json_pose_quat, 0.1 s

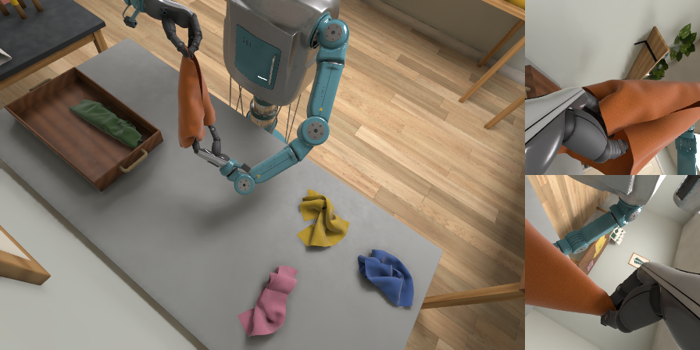R 510 61 1328, 47 82 -34, -87 50 0, 0, tips 12 38 125, 20 45 124, 4 47 125. L 509 83 1069, -58 -65 50, -75 66 0, 15, tips 15 -32 124, 21 -63 125, 4 -61 125. Base. Camera 895 493 1792, -44 -20 -87, -59 80 12
{"right": {"position": [0.510, 0.061, 1.328], "rotation": [0.495, -0.409, 0.710, 0.288], "gripper": 0.000, "thumb": [0.012, 0.038, 0.125], "index": [0.020, 0.045, 0.124], "middle": [0.004, 0.047, 0.125]}, "left": {"position": [0.509, 0.083, 1.069], "rotation": [0.789, 0.205, -0.457, 0.354], "gripper": 0.015, "thumb": [0.015, -0.032, 0.124], "index": [0.021, -0.063, 0.125], "middle": [0.004, -0.061, 0.125]}, "base": [0.000, 0.000, 0.000]}

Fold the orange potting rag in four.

{"right": {"rotation": [0.496, -0.409, 0.710, 0.288], "thumb": [0.017, 0.054, 0.119], "index": [0.020, 0.038, 0.120], "middle": [0.005, 0.042, 0.123]}, "left": {"gripper": 0.007, "thumb": [0.015, -0.036, 0.124], "index": [0.021, -0.059, 0.125], "middle": [0.004, -0.056, 0.125]}}
